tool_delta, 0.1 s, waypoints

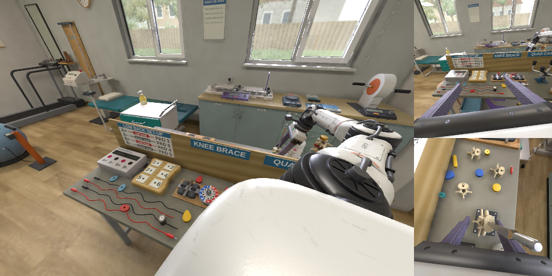R 395 492 594, -32 94 11, 33 0 94, 76. L -320 276 29, 22 35 91, 98 -6 -21, 128. Base. Head -58 34. Camera 597, 0 56 83, 100 0 0

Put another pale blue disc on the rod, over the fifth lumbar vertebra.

R504500487500501500500 L500500500 B500500500 E505503
